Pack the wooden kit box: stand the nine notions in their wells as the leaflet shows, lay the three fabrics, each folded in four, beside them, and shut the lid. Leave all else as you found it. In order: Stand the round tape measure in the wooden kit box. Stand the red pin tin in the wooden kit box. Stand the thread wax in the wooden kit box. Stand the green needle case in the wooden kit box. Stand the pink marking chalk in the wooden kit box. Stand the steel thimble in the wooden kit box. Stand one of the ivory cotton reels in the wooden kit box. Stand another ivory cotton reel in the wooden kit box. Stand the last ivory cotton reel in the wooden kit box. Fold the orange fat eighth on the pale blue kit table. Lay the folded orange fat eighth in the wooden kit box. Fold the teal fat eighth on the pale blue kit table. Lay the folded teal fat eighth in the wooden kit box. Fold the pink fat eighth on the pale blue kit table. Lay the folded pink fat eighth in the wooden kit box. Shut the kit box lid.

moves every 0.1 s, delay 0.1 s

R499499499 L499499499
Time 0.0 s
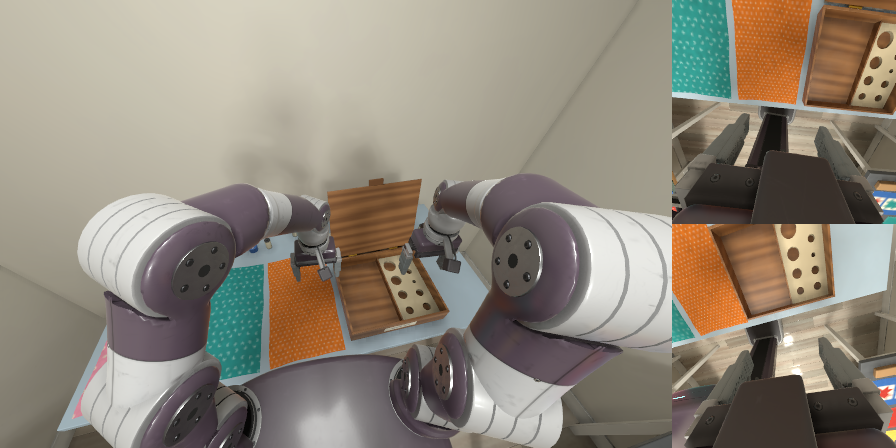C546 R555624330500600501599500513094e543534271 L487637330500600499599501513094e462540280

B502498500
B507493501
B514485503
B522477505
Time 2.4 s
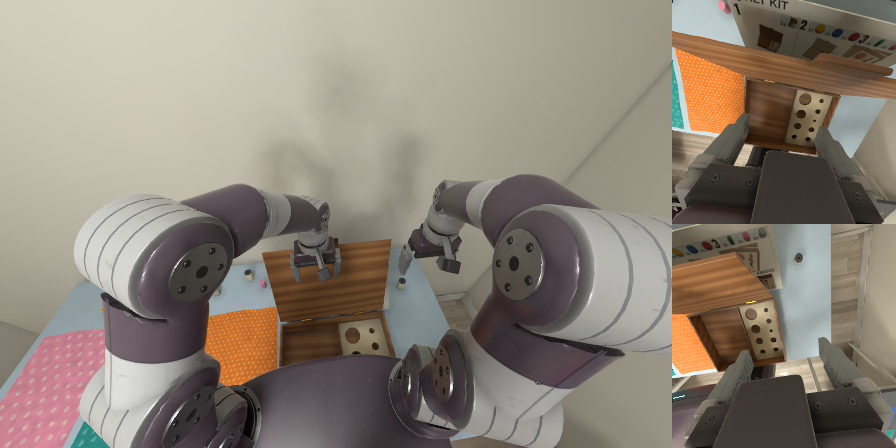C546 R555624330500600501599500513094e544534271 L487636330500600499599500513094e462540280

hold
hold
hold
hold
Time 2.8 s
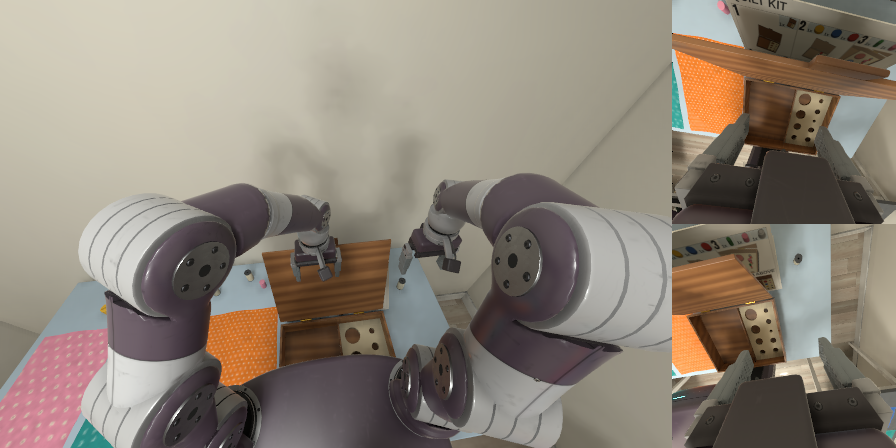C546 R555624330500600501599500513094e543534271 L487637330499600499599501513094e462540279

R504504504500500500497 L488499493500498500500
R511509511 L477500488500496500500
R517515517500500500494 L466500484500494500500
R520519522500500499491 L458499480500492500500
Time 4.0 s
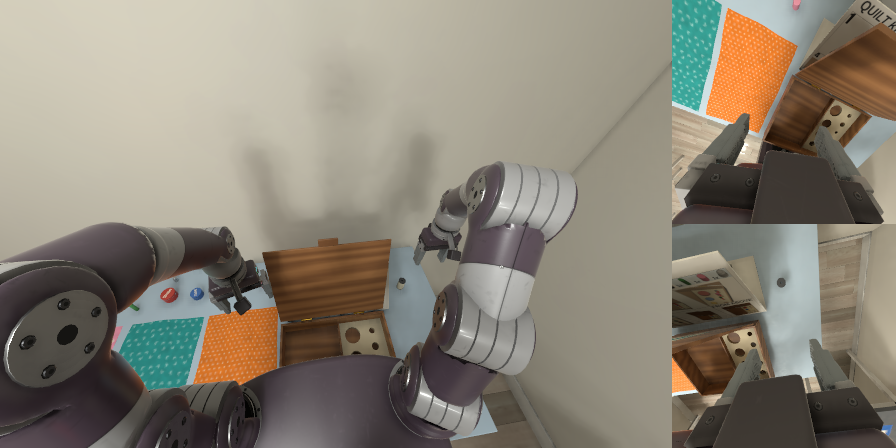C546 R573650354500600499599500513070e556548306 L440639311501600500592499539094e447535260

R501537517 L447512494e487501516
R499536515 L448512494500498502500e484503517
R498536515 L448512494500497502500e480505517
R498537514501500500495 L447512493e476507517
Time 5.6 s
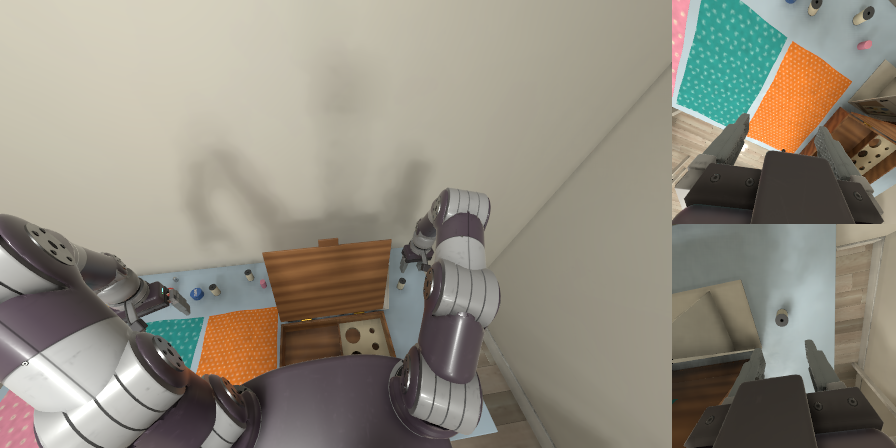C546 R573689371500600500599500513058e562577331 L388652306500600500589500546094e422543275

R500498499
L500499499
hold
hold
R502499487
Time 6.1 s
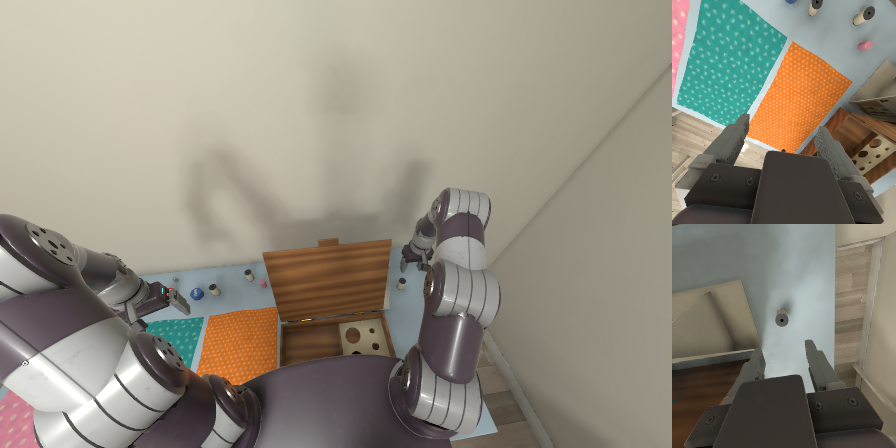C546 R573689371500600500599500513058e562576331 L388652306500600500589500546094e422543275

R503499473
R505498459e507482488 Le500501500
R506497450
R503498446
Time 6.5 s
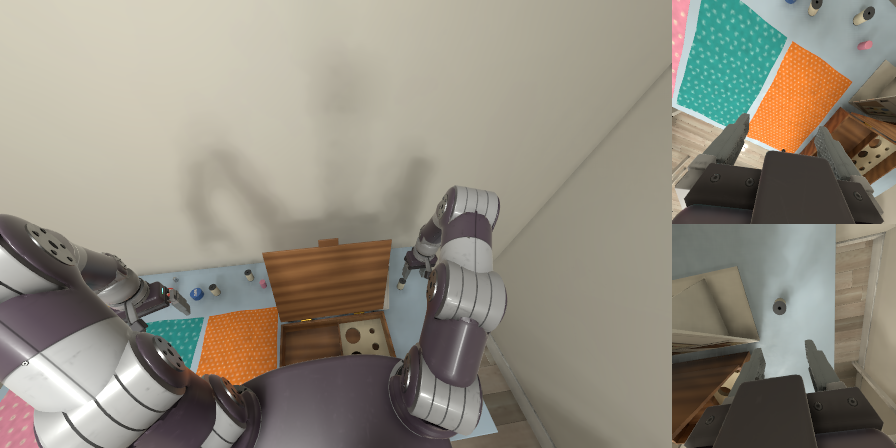C546 R574689359500600500599500513058e564570326 L388652306500600500589500546094e423543275

R497498445
R486498449
R474499454500500500503
R463500461
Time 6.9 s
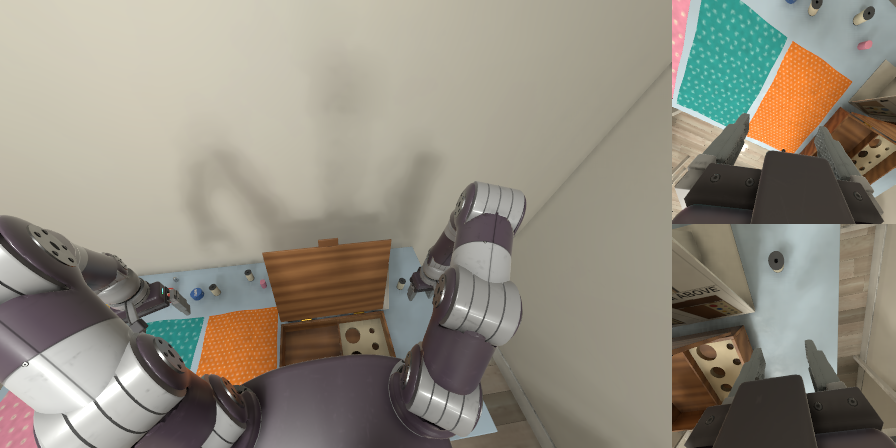C546 R569689336500600501599500513061e563564319 L388652306500600500589500546094e422543275

R457499468e473494505 Le500501500
R452499475499500500500e465496509
R450500480499499500503e458499507
R449501484e453501502
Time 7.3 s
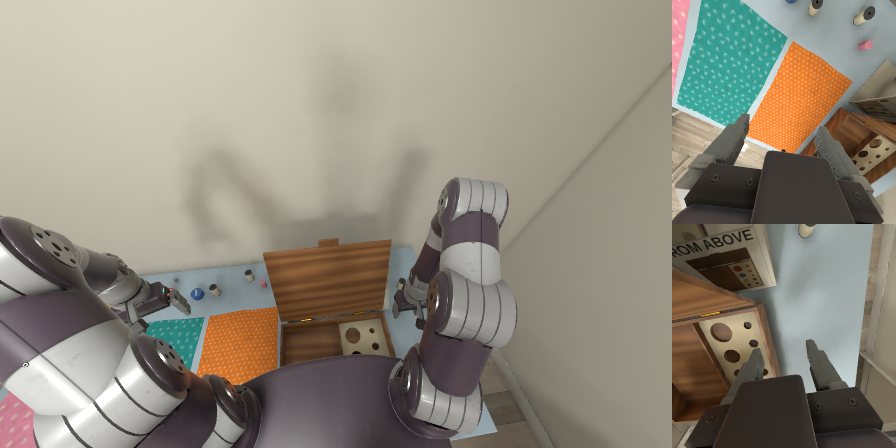C546 R553690325501600501599499513064e549563322 L388653306500600500589500546094e422544275

R450501484e452502499
R453501484e453501496
R458500487e458501493
R467500490e467501492
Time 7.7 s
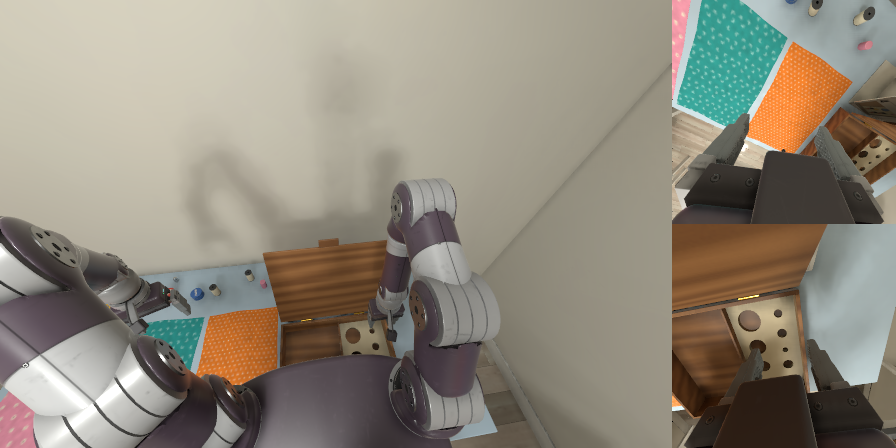C546 R530690318501600501599499514064e530563320 L388652306500600500589500546094e423544275

R475500492500500501503e476501493
R486500495e487501496
Re497500499
R500500500
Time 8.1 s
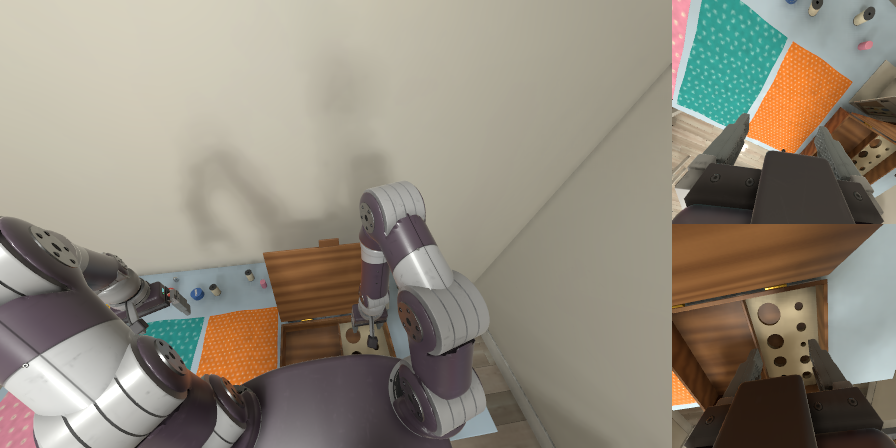C546 R523690316501600501599499514067e523563318 L388652306500600500589500546094e423544275

hold
hold
hold
hold
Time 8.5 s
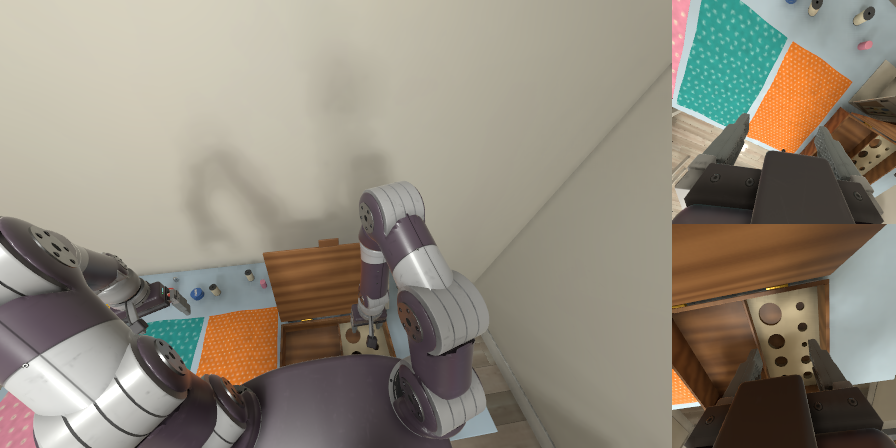C546 R523690316500600500599499514067e523563318 L388652306500600500589500546094e423544275

hold
R502500500
hold
hold
hold
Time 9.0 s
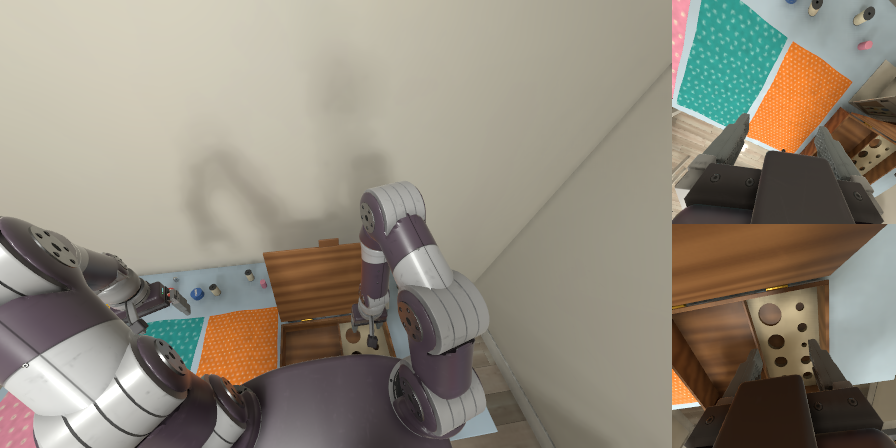C546 R523690317500600500599500514067e523564318 L388652306500600500589500546094e423544275

B500502500
B500507500
R500499499 B500515500
B500524500
R497499499500500500500 B501533500
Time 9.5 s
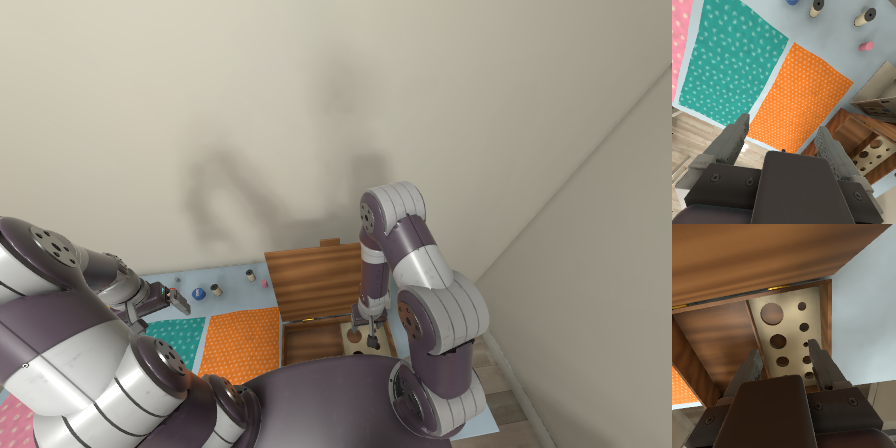C546 R523690317500600500599500514067e520564318 L387652306500600500589500546094e420543275

B501540500
B501546499
B500553499
B500559500
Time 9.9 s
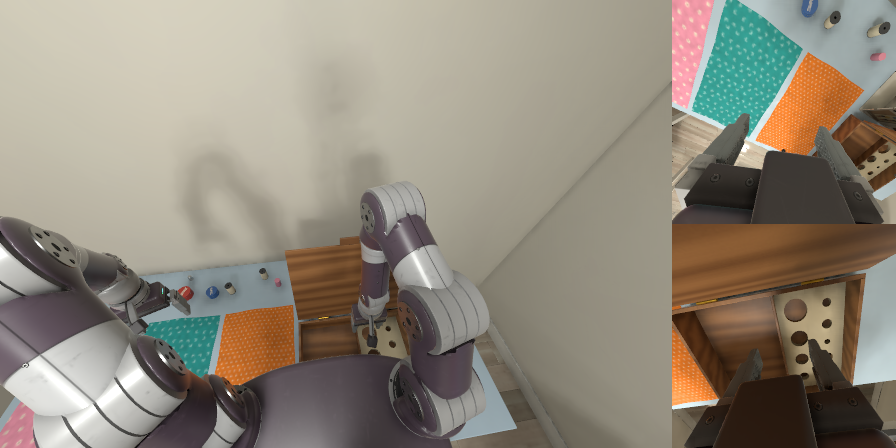C546 R523690317500600500599500514067e522564318 L387652306500600500589500546094e422544275

B501563500
B501567500
B501570499
R499499499 B501571499
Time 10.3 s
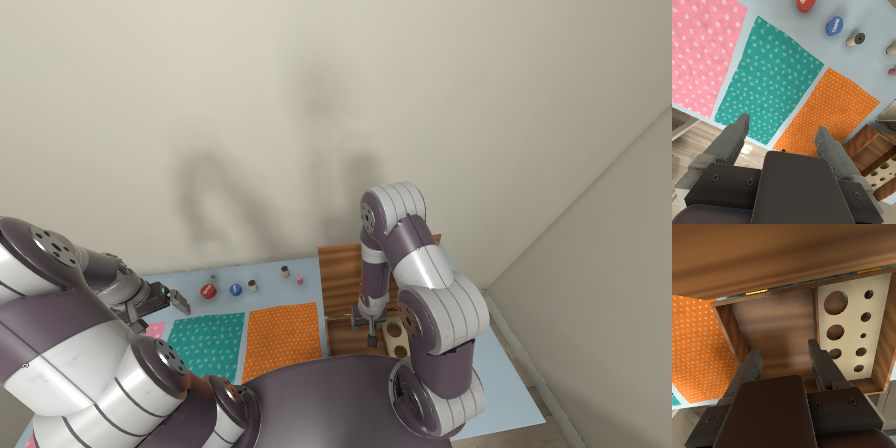C546 R523690317500600500599500514067e519564318 L388652306500600500589500546094e419543275

B501571499
B501572500
B501569500
B500567500
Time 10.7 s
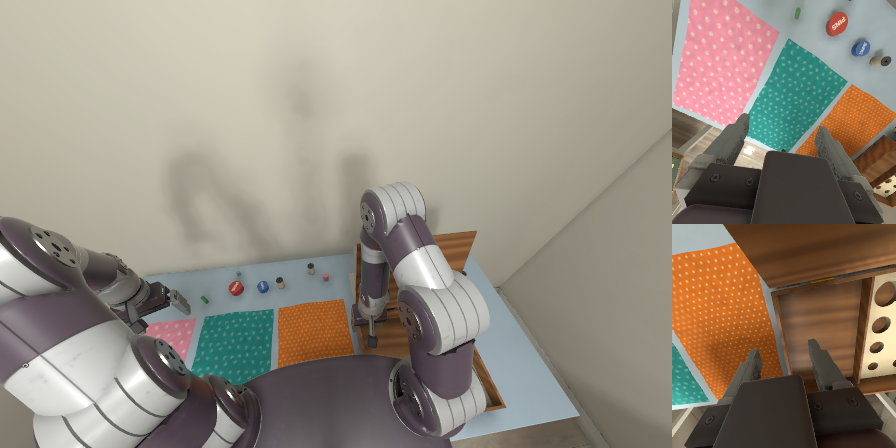C546 R524690317500600500599500514067e520564318 L388652306500600500589500546094e420544275

B500565499
B501559500
B501552500
B501547500
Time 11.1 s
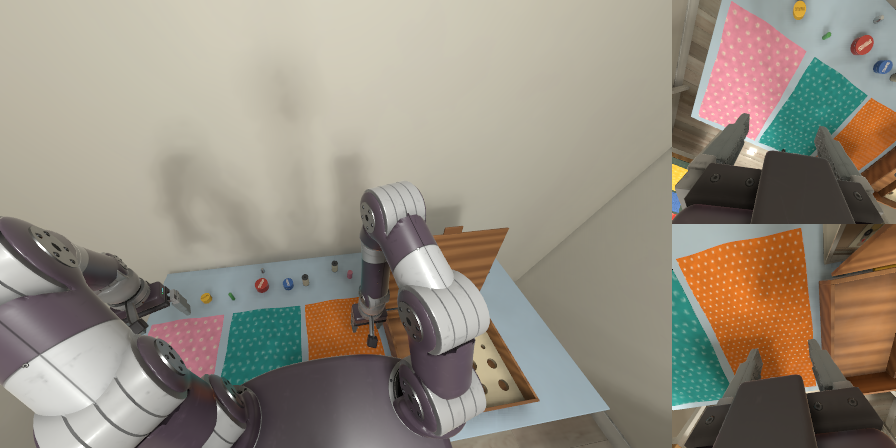C546 R524690317500600500599500514067e522564318 L388653306501600500589499546094e422543275

B500540499
B500533500
B500525500
B501516500
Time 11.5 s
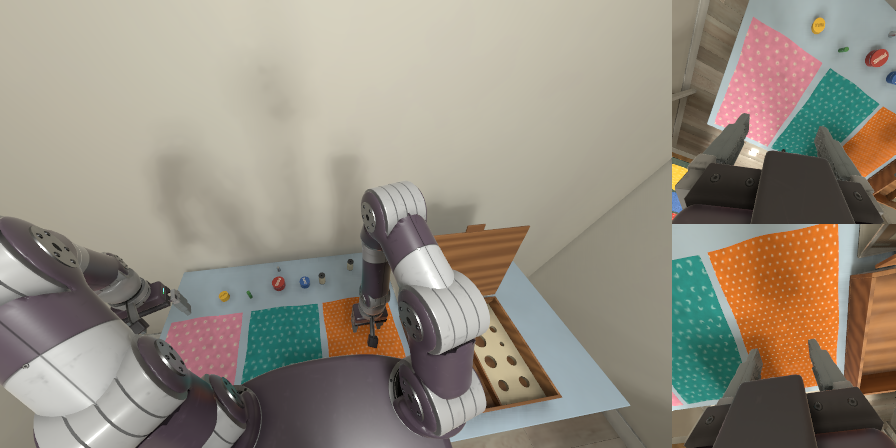C546 R524690317500600500599500514067e525564318 L389653306501600500589500546094e424543275

B500508500
hold
hold
hold
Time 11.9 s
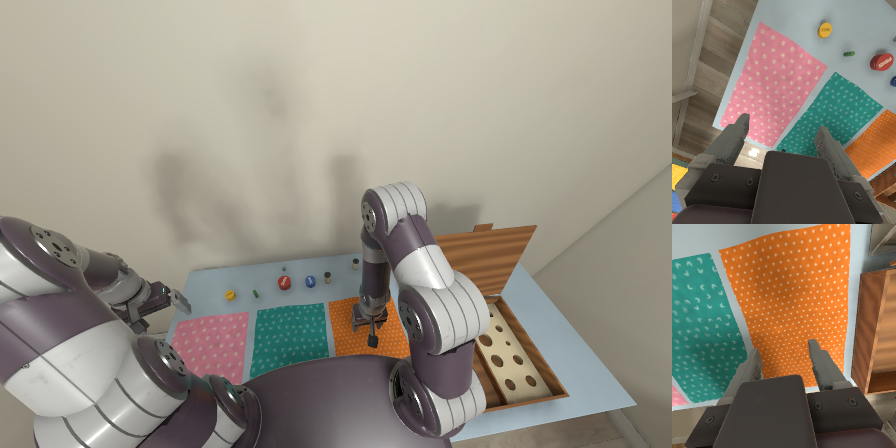C546 R524690317500600500599500514067e523564318 L388652306500600500589500546094e423543275

hold
hold
hold
hold
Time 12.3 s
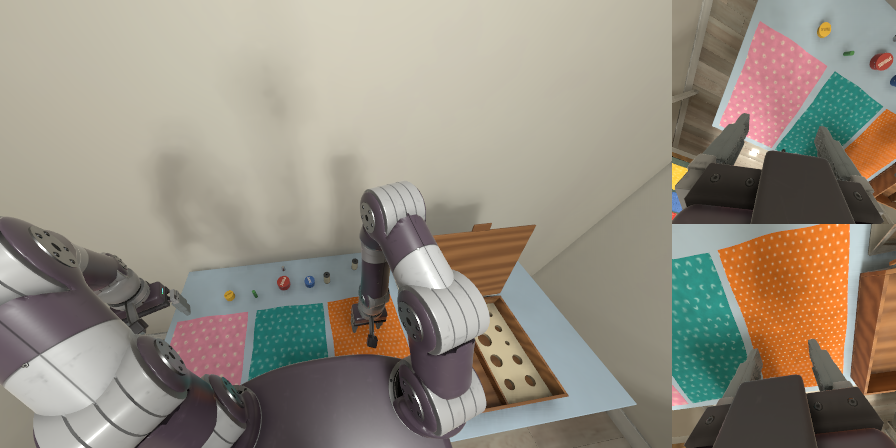C546 R523690317500600500599500514067e523564318 L388652306500600500589500546094e423544275

hold
R493500507500499500500
R483501516500498500500
R472501526500497500500
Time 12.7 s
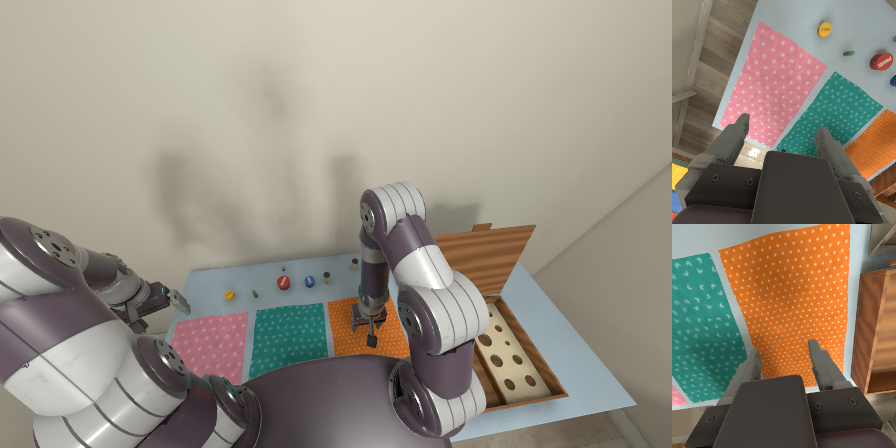C546 R520690320500600500599500515067e520564318 L388652306500600500589500546094e423543275

R466502533500496500500
R463502536500496500500
R464502536501496500500
R464503536501495501500
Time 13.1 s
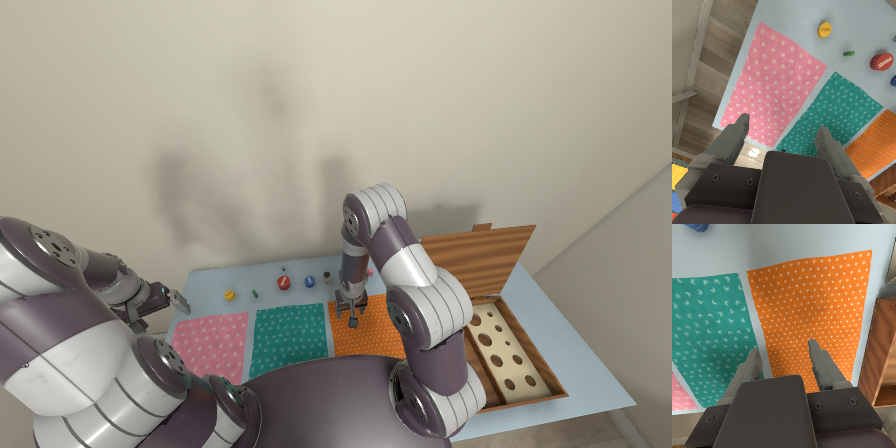C546 R505691334501600500598499520067e513567319 L388652306500600500589500546094e423543275

R464505536500495501500
R464508537500495501500
R465510537501496501500
R468514537501497501500
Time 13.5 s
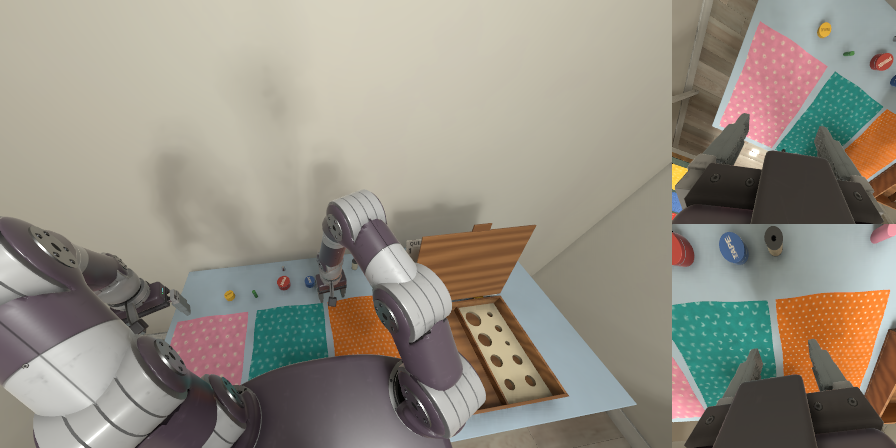C546 R491694347501600499596500526067e506575323 L388652306500600500589500546094e423543275

R470517538501497501500
R472521538501497501500
R474523537501497501500
R477524534501497501500
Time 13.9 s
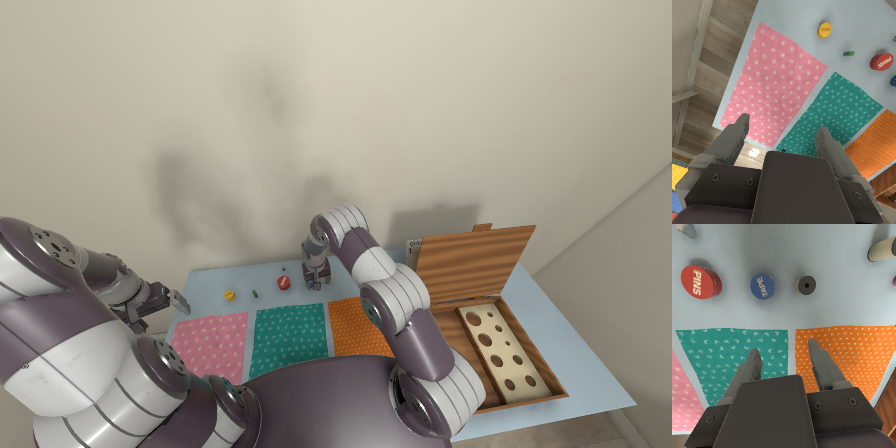C546 R479701363501600499595500530067e501591329 L388652306500600500589500546094e423543275

R480522531
R485518524501498501500
R489513518
R494508510
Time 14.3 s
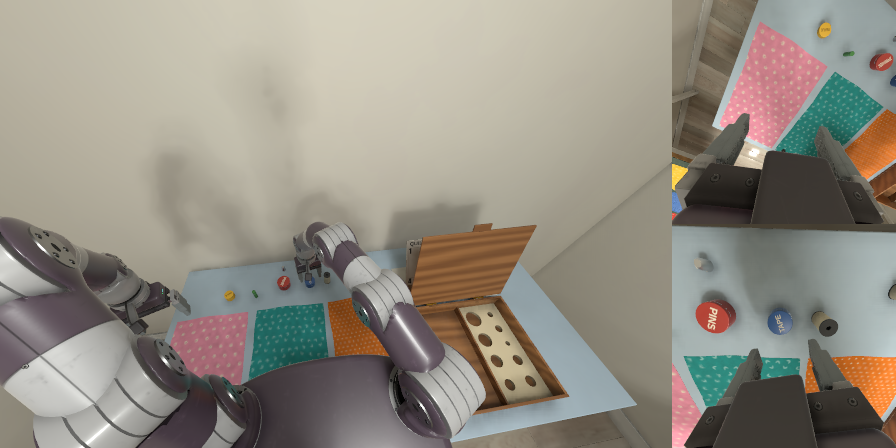C546 R470710375500600499594500534067e499608332 L388652306500600500589500546094e423543275

hold
hold
R502499500
R502500500
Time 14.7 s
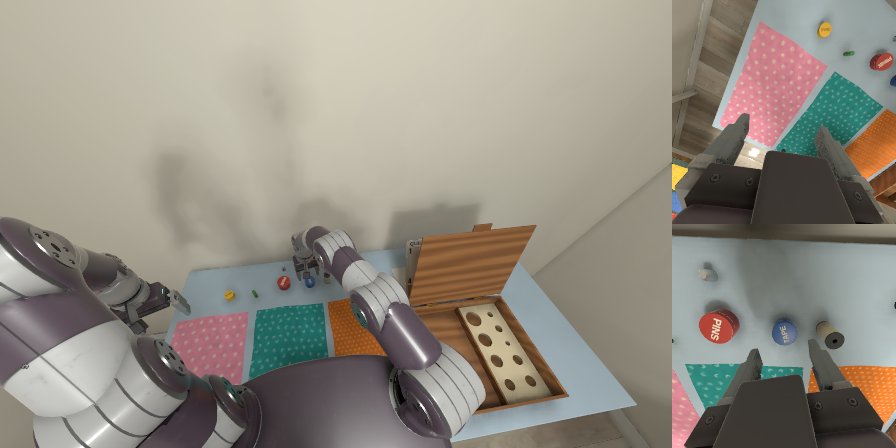C546 R469711377500600500594500534067e499610332 L388652306500600500589500546094e423543275

R501506501501500500500
R501513502502500501500
R501521503502499501500
R501526503502499501495
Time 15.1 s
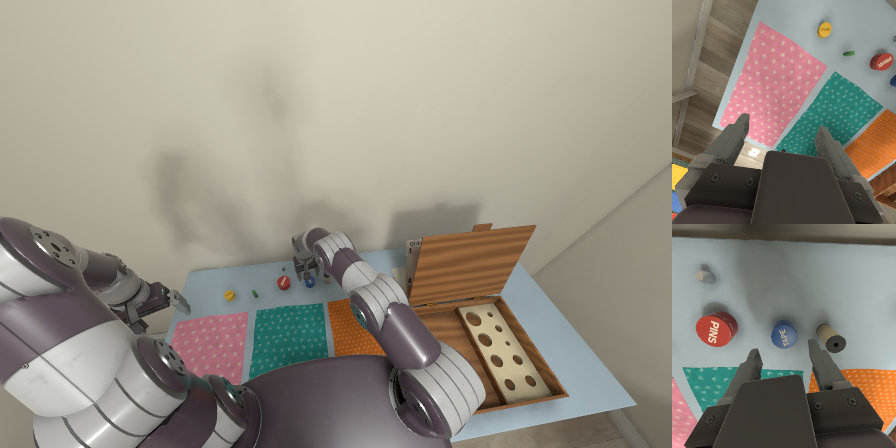C546 R469715378499600501594500534067e499615332 L388652306500600500589500546094e423543275

R501525502
R501521500
R501515499501500500496
R501510499
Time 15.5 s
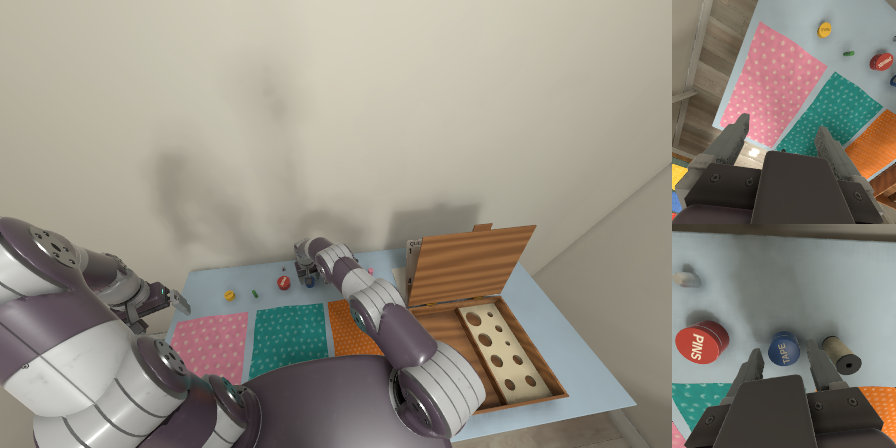C546 R469725378499600502594500535058e500626331 L388652306500600500589500546094e423543275

R501505499
hold
hold
R501499500500500500495
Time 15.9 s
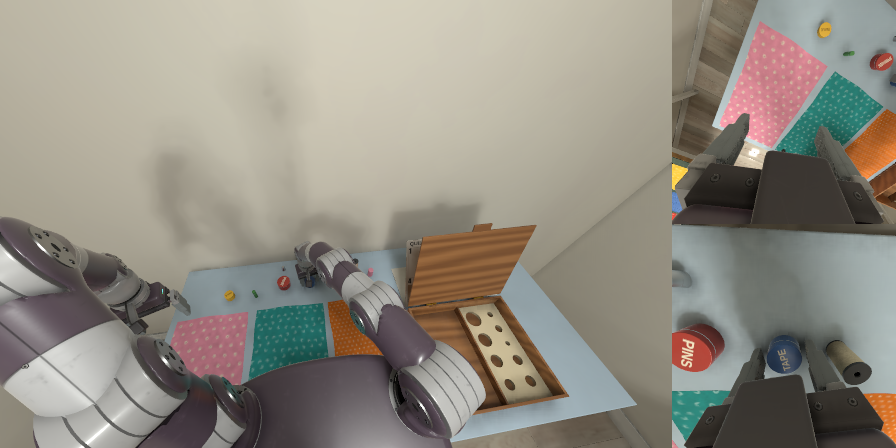C546 R469727378499600503594500535058e500627331 L388652306500600500589500546094e423543275

hold
R501499499500500501495
R501498499
R501498499501500500495
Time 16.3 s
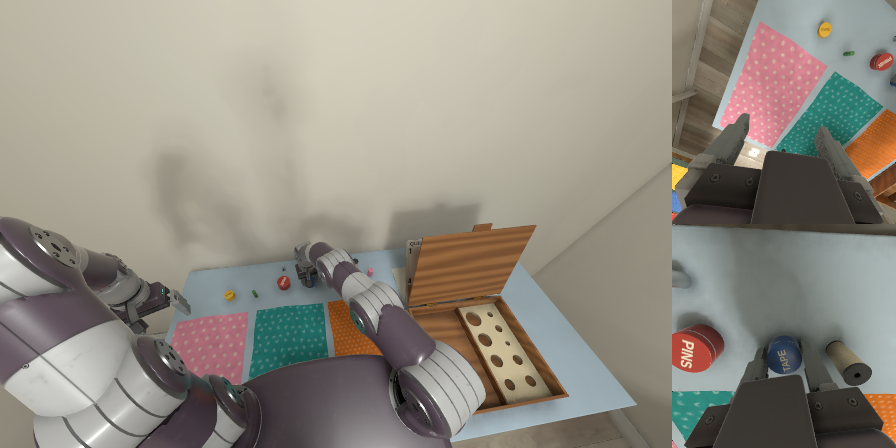C546 R469727379499600503594500535048e500627331 L388652306500600500589500546094e423543275

hold
R501499499500500500495
hold
hold
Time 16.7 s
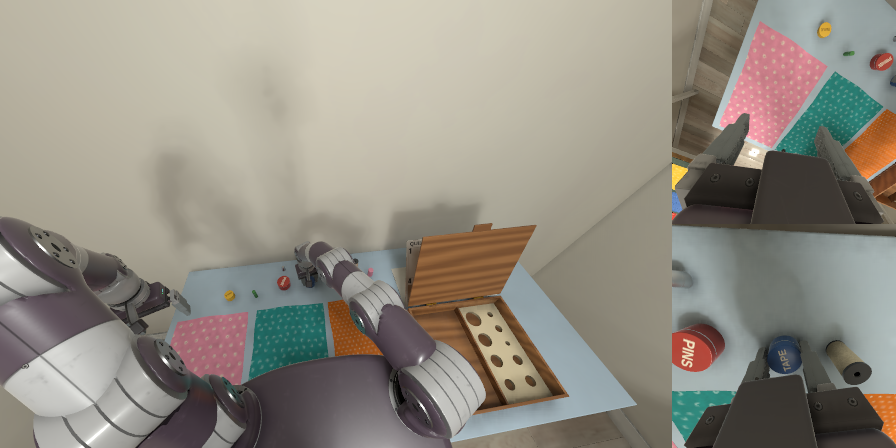C546 R469727379499600503594500535044e500627331 L388652306500600500589500546094e423543275

hold
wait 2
Re502505497 Le499501501
R502494498
R502482498
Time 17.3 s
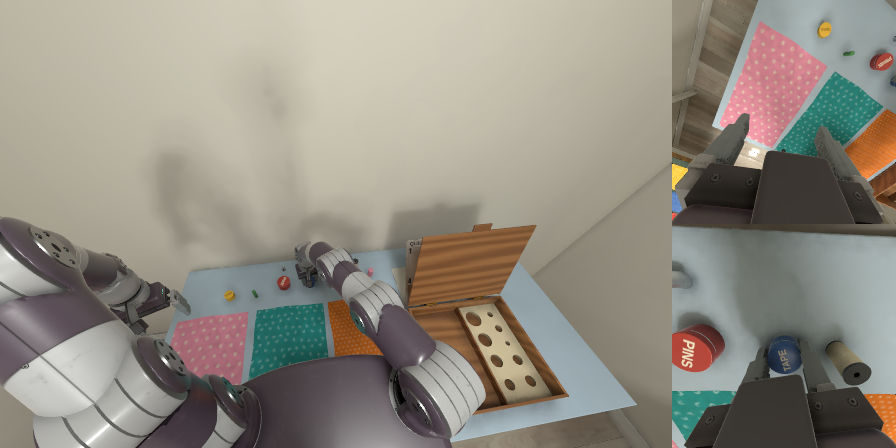C546 R469727378499600503594500535044e500628330 L388653306500600500589500546094e423544275

R503468496
R507456493
R516455487499501500500
R530465478499502499500
